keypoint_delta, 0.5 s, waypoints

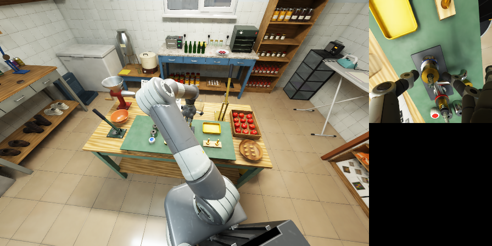R 33 727 632, -2 100 -3, -46 -4 -89, 56, tips 0 -40 175, 30 124 157, 0 39 178, -30 124 157. Base. Head -19 49. Camera 896, 0 75 66, 100 0 0

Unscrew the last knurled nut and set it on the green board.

R501500500495500492504501507t500504500i500499500m500495500r500500500 B500500500 E500500
